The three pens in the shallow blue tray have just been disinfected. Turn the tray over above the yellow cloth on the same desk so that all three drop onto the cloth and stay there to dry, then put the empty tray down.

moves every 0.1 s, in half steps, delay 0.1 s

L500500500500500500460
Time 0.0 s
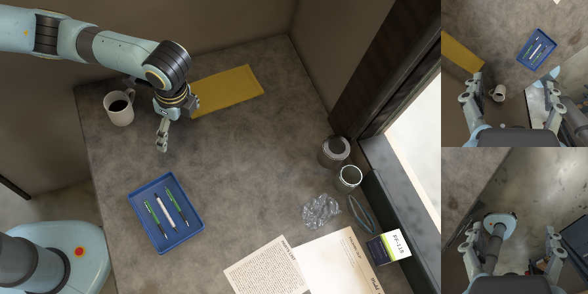C565 R424708187499600500455500411104e358676220 L482697353500600500456500410104e415666389

L496504499499494503460
L493512498496486506460
R498498501 L489522497490478509460
L485530499487470513460
L483532499486466515460
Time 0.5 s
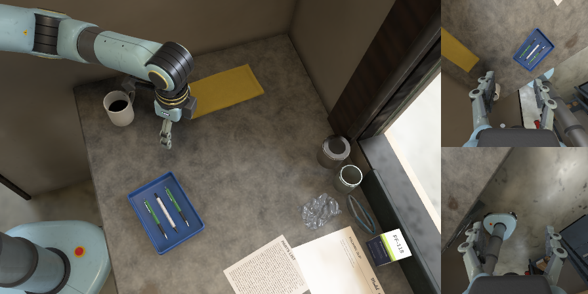C565 R424708187499600500455500411104e358676220 L480701352495600494469493405064e414666391

L482530497488464514460
L484528497489464516500
L482526497489464516500
L483524499490464516500
L485522501490464516500
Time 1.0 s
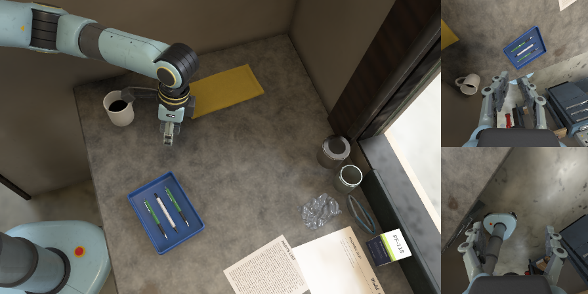C565 R424708187499600500455500411104e358676220 L476709351485597481501481402024e412665394

L485522501491464518500
L487520500491464518500
L487518500493464517500
L487518500494464519500
L487516500494464519500
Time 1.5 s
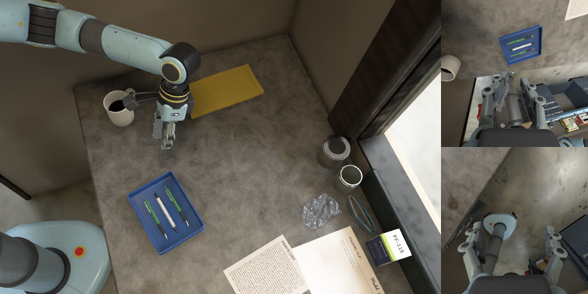C565 R424708187499600500455500411104e358676220 L473714351478592468535477409024e410664397

L490514501494464519500
L491512503495468516500
L492510502494474515500
L494506502497482509500
L498502501
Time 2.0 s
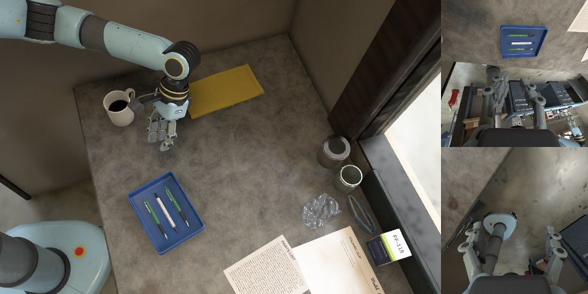C565 R424708187499600500455500411104e358676220 L471717352475587458559480422024e408664399

hold
hold
hold
R500502500 L500502500
R500512500e500512500 L500512500e499512503
R500526500e500526500 L498524501e499526503
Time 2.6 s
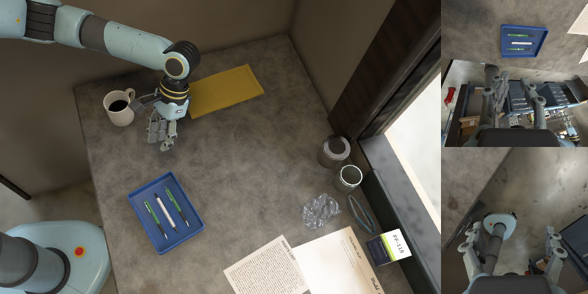C565 R424709187499600500455500411104e358677220 L471718352475587458560480423024e408664399

R498538501e500540500 L497538499e499538503
R498548501e498544501 L500548500e499544498
R498554501e496546501 L500556500e498550494
R500552500e498546501 L500550500e499546498
R500544500e500544500 L499544498e500544500
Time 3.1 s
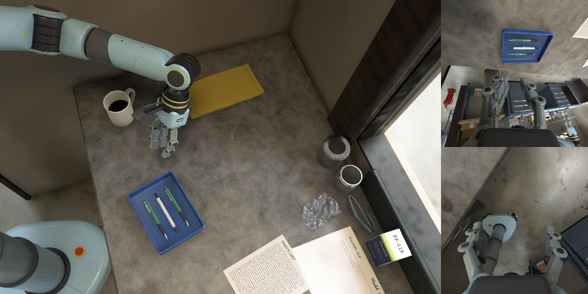C565 R424721187499600500455500411104e357688221 L471730352475587458560480423024e408676398

R500542500e500544500 L500542500e501542502
R500540500e500544500 L498540501e501542502
R500542500e500544500 L500542500e499542503
R500542500e500544500 L500542500e501544502
R498544501e500546500 L500544500e500544500
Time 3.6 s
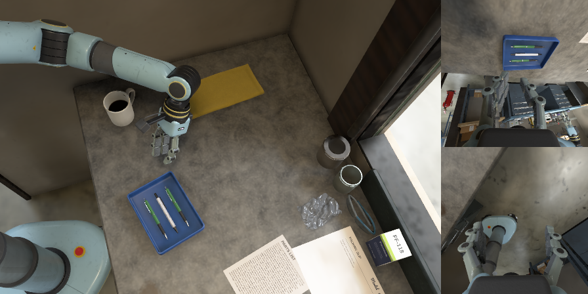C565 R424732187499600500455500411104e357699221 L471741352475587458560480423024e408686398

R498544501e500546500 L498542501e501544502
R498544501e500546500 L498544501e499544503
R500544500e500546500 L500544500e501544502
R500544500e502546499 L500544500e500544500
R500542500e502544499 L499542498e501544502
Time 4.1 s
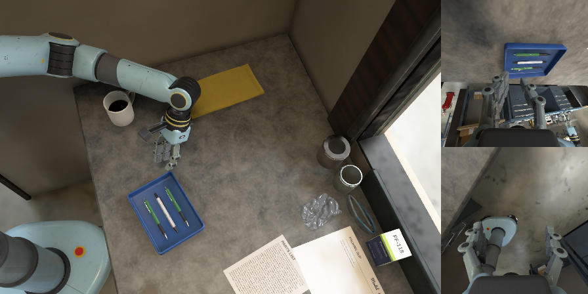C565 R424743187499600500455500411104e357710221 L471752352475587458560480423024e408698398

R500540500e502544499 L500538500e499542504
R500530500e503542497 L500530500e501538508
R500518500e504528499 L500518500e500524506
hold
hold
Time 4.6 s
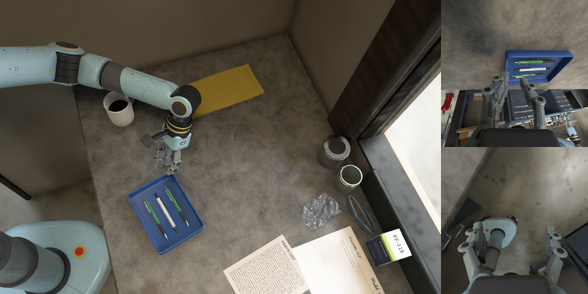C565 R425750187499600500455500411104e358718220 L471759352475587458560480423024e409705399

L498500501
hold
hold
L490518501
L482536502
L477556499
